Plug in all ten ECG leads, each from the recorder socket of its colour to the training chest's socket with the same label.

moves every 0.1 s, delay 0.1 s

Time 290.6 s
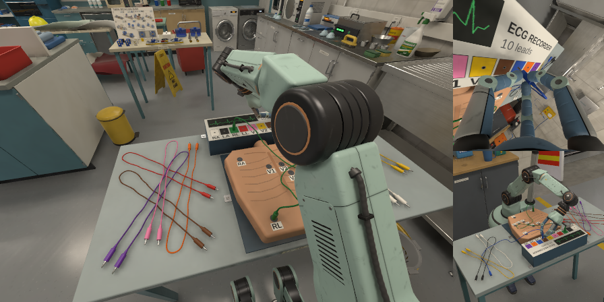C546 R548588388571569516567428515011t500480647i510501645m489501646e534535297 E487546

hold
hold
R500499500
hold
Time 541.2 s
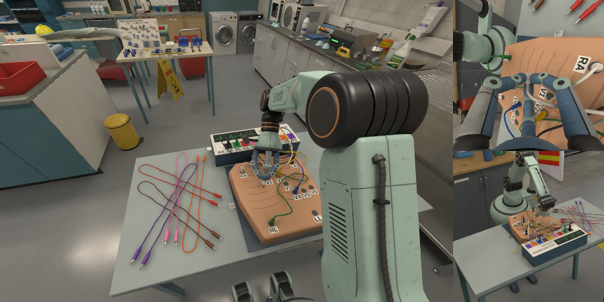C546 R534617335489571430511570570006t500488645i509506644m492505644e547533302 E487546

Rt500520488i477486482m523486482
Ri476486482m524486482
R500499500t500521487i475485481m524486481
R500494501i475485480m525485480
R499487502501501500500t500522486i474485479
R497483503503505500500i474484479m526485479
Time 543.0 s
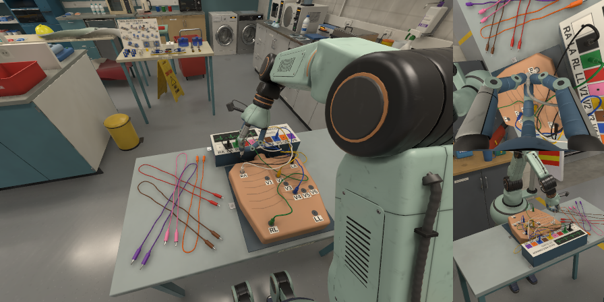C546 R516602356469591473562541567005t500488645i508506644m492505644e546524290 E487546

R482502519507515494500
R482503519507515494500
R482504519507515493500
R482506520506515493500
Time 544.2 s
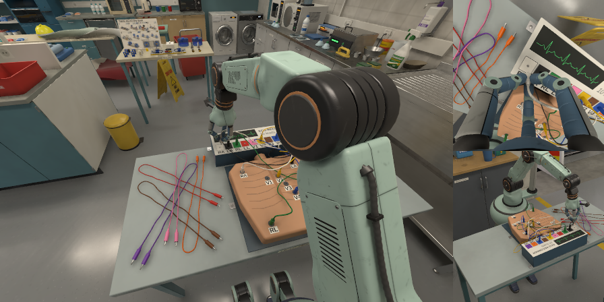C546 R497612379493599507597505524005t500488645i508506644m492505644e534530296 E487546

R499506501
R500503501500501500500
hold
hold
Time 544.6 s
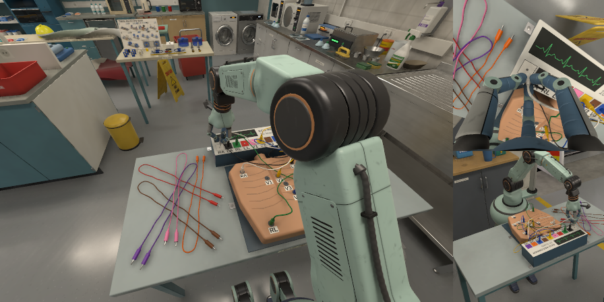C546 R496614380494600508597504523005t500488645i508506644m492505644e533531297 E487546

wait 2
R498502500
R497504500501499500500
R498506500
R500505500
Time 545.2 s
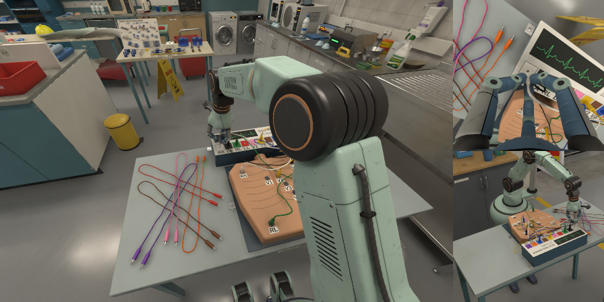C546 R496615379494599508597504523005t500488645i508506644m492505644e532532297 E487546

R501504500
R501504499
R501503499
R502502498
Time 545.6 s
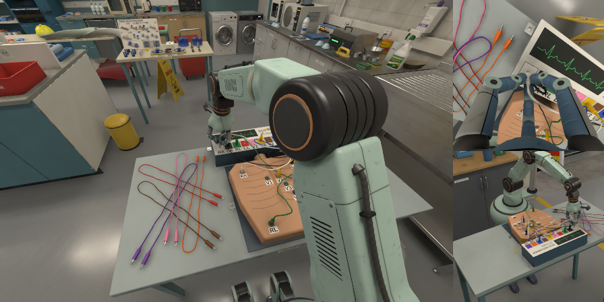C546 R496617379494599509597504524005t500488645i508506644m492505644e532532297 E487546

R501502499
R500503500
R500504500
R500505500
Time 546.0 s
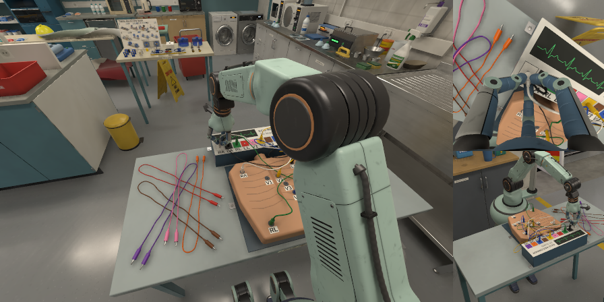C546 R496617379493599509597504524005t500489645i508506644m492505644e532531297 E487546

R500505501
R500506501
R500505500
R500506500
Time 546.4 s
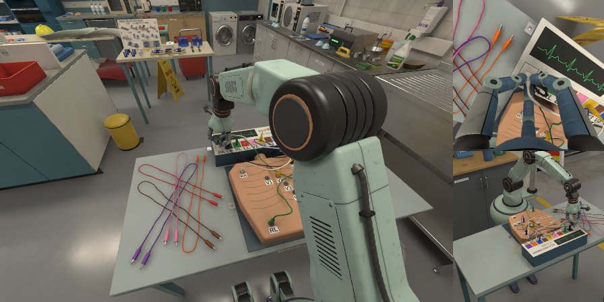C546 R496618379493599509597504524005t500489645i508506644m491505644e532532297 E487546

R500506500
R500507500
hold
hold
hold
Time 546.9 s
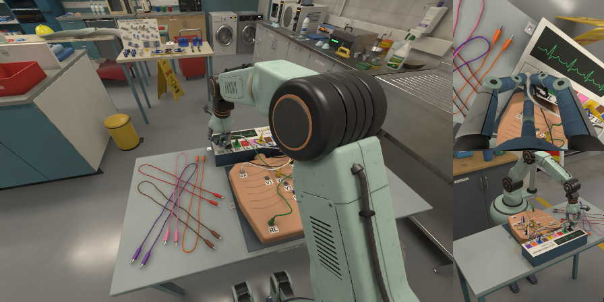C546 R496619379493599509597504524005t500489645i508506644m491505644e532532297 E487546

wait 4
R500504501t500520487i476485480m525486480
R500502501t500510494i488492491m513492491
R499502501t500497500i503500500m498501500
R499501501t500492502i508504503m492505503
Rt500492502i509504503m491505503
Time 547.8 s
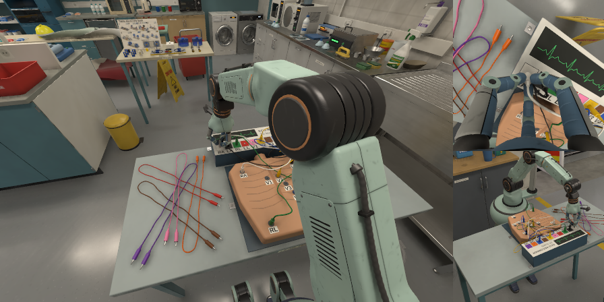C546 R496619379494599509597504524009t500486645i510506644m490506644e532532297 E487546

R500499500t500494502i508504503m492505503
R500495500497501498500t500498501i503501501m497502501
R499493500495501496500t500501500
R499493501494500495500
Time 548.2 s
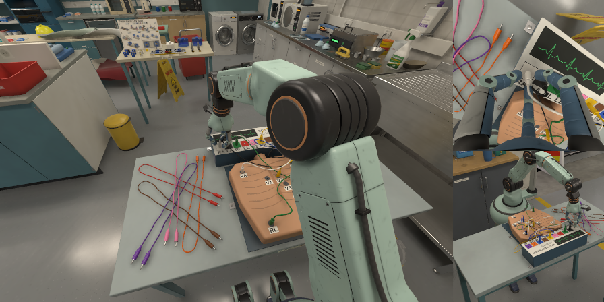C546 R496617379496600506597503523025t500479647i518510647m482510647e532533298 E487546

R499493501494500496500i499500500
R500496500m501499499
R500498500498500499500
hold
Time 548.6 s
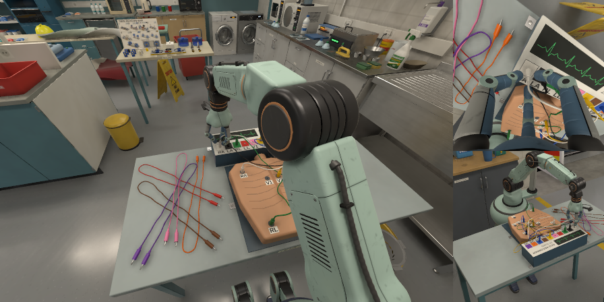C546 R496615379500600499597500522023t500481647i517510647m482510647e530537301 E487546

Rm501500500
hold
hold
R497499503501500500500t500503499i496498498m504499498
R495499505502500500500t500506497i492495496m508496496
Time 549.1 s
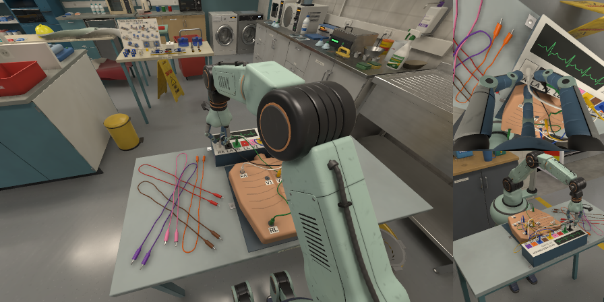C546 R495615379501600499597500522023t500481647i517510647m483509647e529537302 E487546

R496499504t500502499i497498499m503499499
R498500502t500504499i495497498m506497498
Rt500497502i504502502m497502502
hold
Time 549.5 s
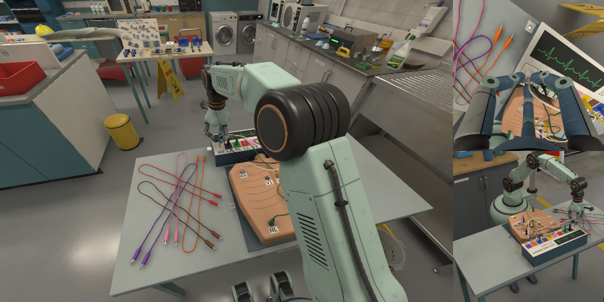C546 R494615381501600500597499522011t500486645i511506644m488507645e528538302 E487546

Rm495503502
Rm498501501
Rt500502500i499499500m502499500
Rt500505500i496498500m505498500
Rt500505500m505498500
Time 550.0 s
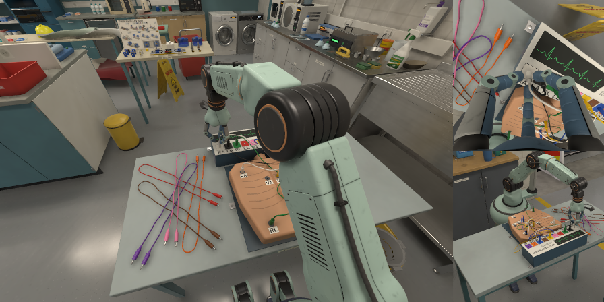C546 R494615381501600500597499522019t500483647i515509646m484509647e528538302 E487546

Rt500505500i496498500m505497500
Rt500505500i496498500m501499499
Rt500505500i496498500m500500499
Rt500505500i496498500
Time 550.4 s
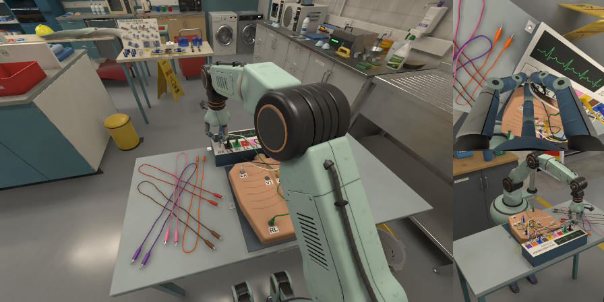C546 R494615381501600500597499522009t500489647i510506646m488507647e528538302 E487546

Rt500505500i496498500
Rt500505500i496497500
Rt500506500i495497500
Rt500502499i498498499m502499499
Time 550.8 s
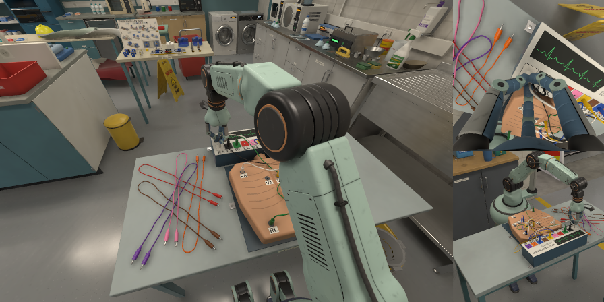C546 R494615381501600500597499522003t500495647i507504647m487508647e528538302 E487546

Rt500507496i491495494m509495496
Rt500511493i486491490m515491493
Rm514492493
Ri487492492
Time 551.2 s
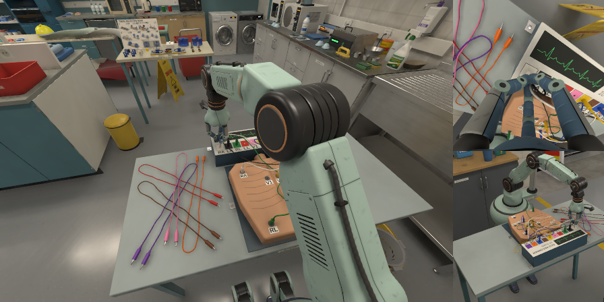C546 R494615381501600500597499522000t500496647i506504647m488507646e528538302 E487546

hold
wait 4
R501500499t500512494i485491490m514492492
R503500497t500513493i483490489m516491491
R503500496
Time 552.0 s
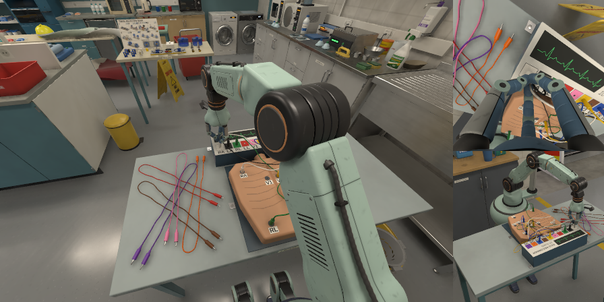C546 R494615381501600500597499522000t500497647i506504647m489506646e529538302 E487546

R503500496i483490488
R503501497i483490488
R503502497t500514492i482490487m517490490
R502505498t500516490i479488485m519489488
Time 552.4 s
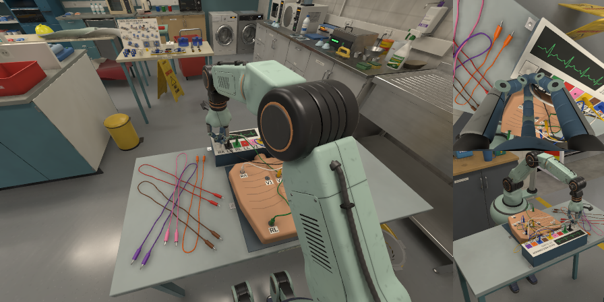C546 R495615379500600501597499522000t500496647i506503648m489506647e530536301 E487546

R502509498t500517489i477487483m521488486
R502513498499500500500t500518488i476487482m522488485
R502517498
R502518498t500518489
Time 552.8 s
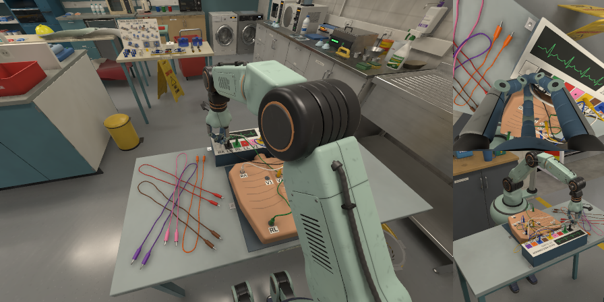C546 R495615380500600502597500522000t500497646i506503647m489506646e530536301 E487546

R502520498
hold
hold
R502511498t500515491i479488485m519490488
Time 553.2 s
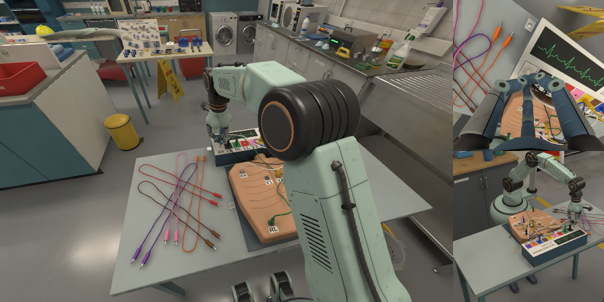C546 R495616380500600503597500522000t500497646i506503647m489505646e529536301 E487546

R502503498t500504496i489494492m511495494
R502500498t500492500i502501498m501501499
R502499498t500489501i506505500m498503501
Rt500489501i506506500m497504501
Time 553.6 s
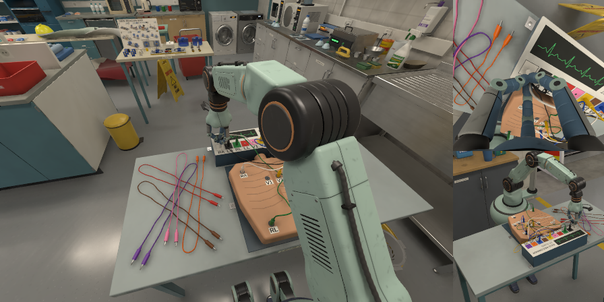C546 R495615379500600501597499522003t500492646i509502646m489504645e530536301 E487546

Rt500494501i505506501
Rt500498500i502502500m499501500
hold
Ri499499500
hold
Rt500505500i496497500m504498500
Ri496497500
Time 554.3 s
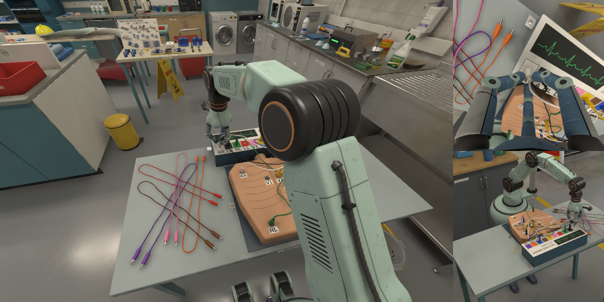C546 R496615379500600500597500522015t500485647i513508647m487507646e530536301 E487546

Rt500505500i496497500m504498500
Rt500505500i495497500m504498500
Rt500505500i495497500m504498500
Rt500503500i500500499m505497500
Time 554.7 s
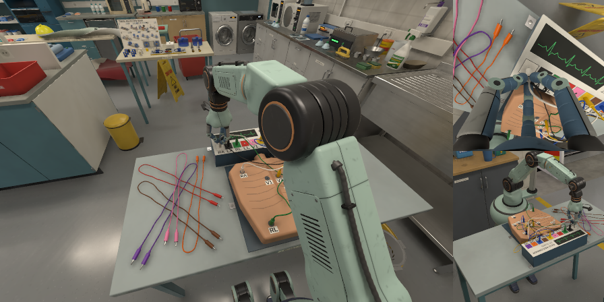C546 R496615379500600500597500522005t500491647i510505647m491505647e530536301 E487546

Rt500509495i487493492m512493493
Rt500518489i476486483m523487484
Rt500519488i474486482m523487482
Rt500517490i477487484m522488484
Ri477487484
hold
R500501500
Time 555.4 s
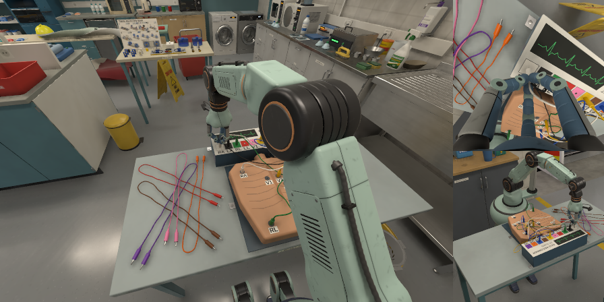C546 R496615379500600500597500522000t500493646i508504647m493504647e530536301 E487546

R500505500
R500510500t500518489i476486483m523487483
R500514500t500520488i473485480m525486480
R500517500t500522486i471484477m527484477
R500519499t500523485i470483476m528484476
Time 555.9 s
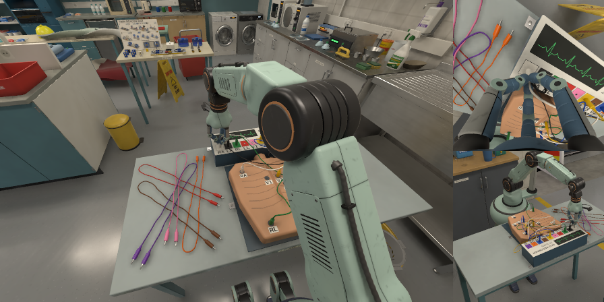C546 R495616380500600501597500522000t500493646i508504647m493504646e529536301 E487546

R501517499
R500518499
R499518499
R500518498
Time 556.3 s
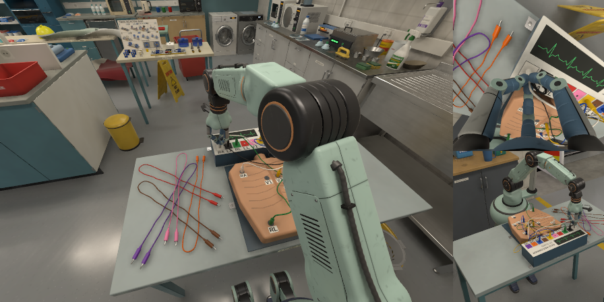C546 R495617380500600502597500522000t500493646i508504646m494503646e529536302 E487546

R502518498
R503518499
R503518500
R502518501
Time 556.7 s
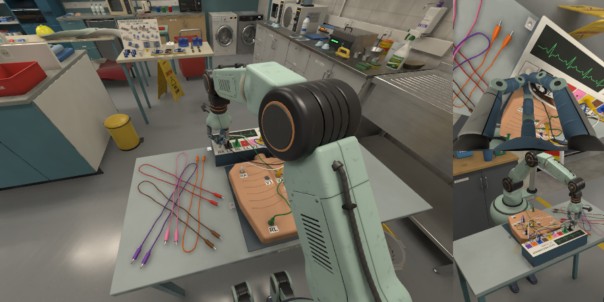C546 R495617380500600503597500522000t500493646i508503646m494503646e530536301 E487546

R500518501
R500518500
R501518499
hold
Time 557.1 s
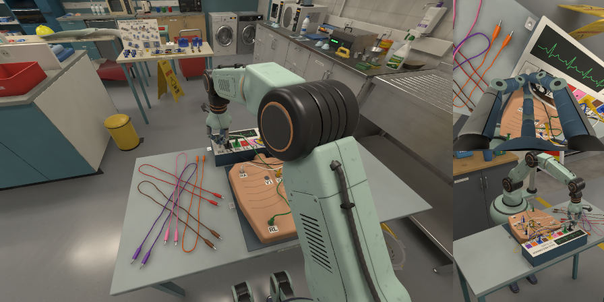C546 R495617380500600502597500522000t500493646i508503646m494503646e529536302 E487546

hold
R501512499
R501506499
R501502499
R501499499
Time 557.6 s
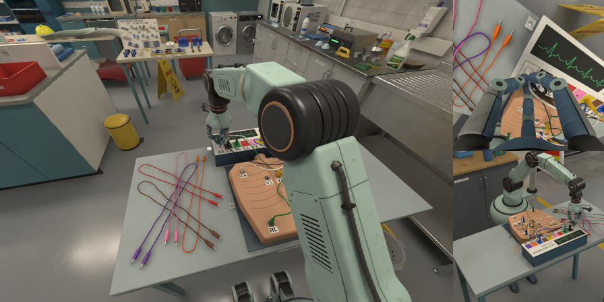C546 R495617379500600501597499522000t500493646i508503647m494503646e529536301 E487546

R501498499
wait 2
Rt500520487i472486479m525487480
Rt500507494i485494490m512494491
Rt500493499i501503498m496504499
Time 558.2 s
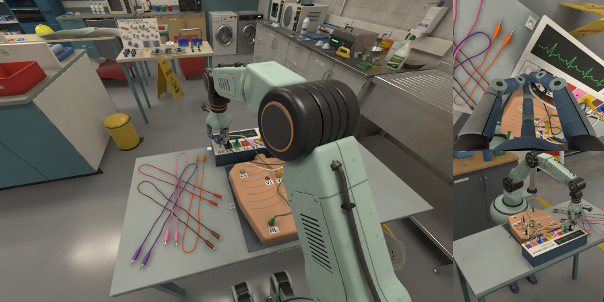C546 R495616379500600501597500523000t500493646i509503647m493503646e530536301 E487546

Rt500488501i508507500m490507501
Rt500487501i508507500m489508501
Rt500492501i507506501
Rt500498500i503502500m497502500
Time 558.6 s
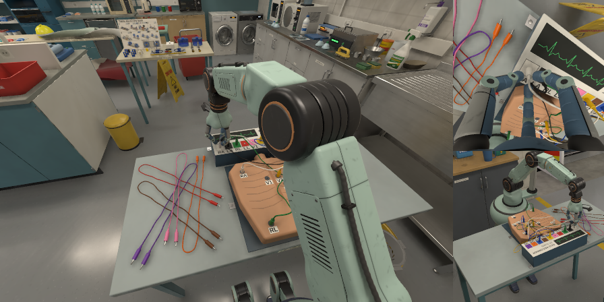C546 R496616379500600500597500522021t500481647i516509646m484509646e530536301 E487546

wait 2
R500500500i499499500
R500498500
R500496500
R500495500
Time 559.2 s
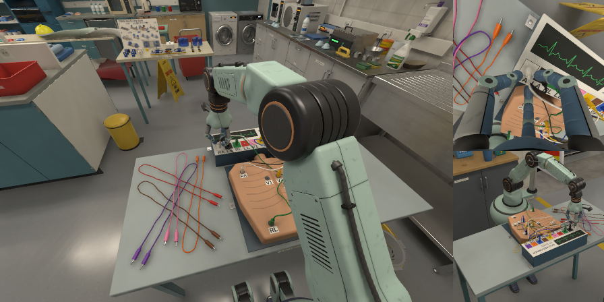C546 R496616379500600500597500522024t500480647i517510646m483510646e530536301 E487546

R500496501
R500497501
hold
hold
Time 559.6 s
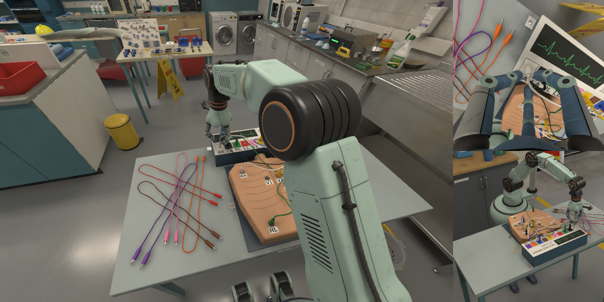C546 R496614379500600500597500522023t500480647i516509646m483510646e530536301 E487546

hold
Rt500502499i497499499m502499499
Rt500508496i490494495m510494495
Rt500503499i496498499m503498499
Rt500508497i490494495m510494495
R500498500t500495502i504502503m495503503
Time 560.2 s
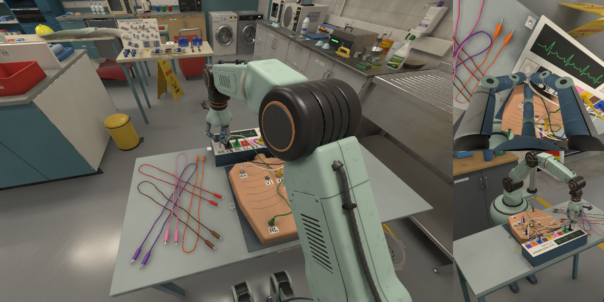C546 R496614379500600500597500522011t500485644i510506644m488507643e530536301 E487546

R500495499t500502500i498498499m503498499
R499488498t500495503i508505504m494504504
R498479497i506503502
R497476492500498501500i505503502
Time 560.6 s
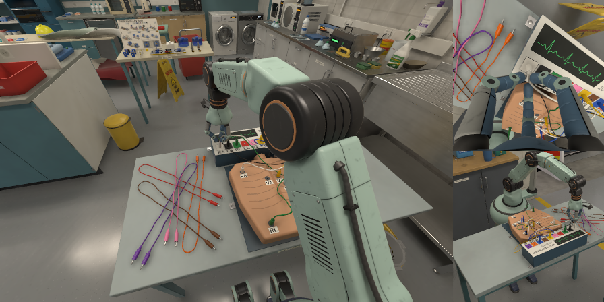C546 R495611379500600500597500522011t500485645i510506644m489507644e530535300 E487546

R495480485499493502500
R494487483499488504500
R495496485498485505500
R495500488497484505500
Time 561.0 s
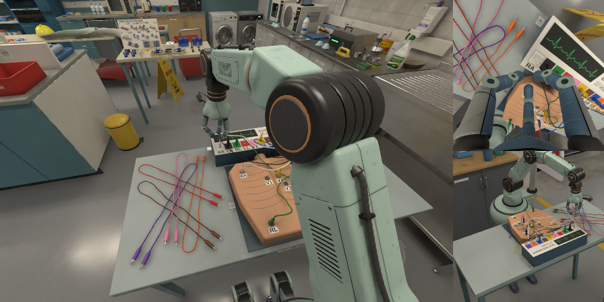C546 R493603373497600500595503532020t500482647i515509646m484509647e531531295 E487546

R496503489497483505500
R496504489497483506500
R496505489497483505500
R496505490496483505500
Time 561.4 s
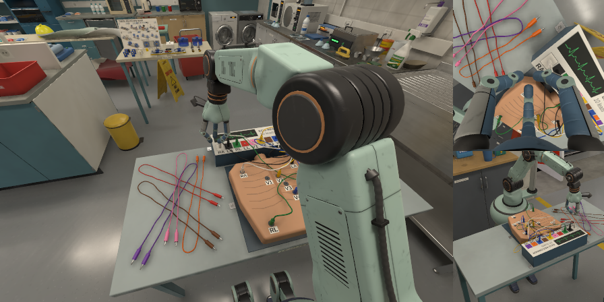C546 R491604368490599494583512554020t500482647i515509646m484509647e533529293 E487546

R496506490496483505500
R496507490496483504500
R496507490495482504500
R496507491495483504500
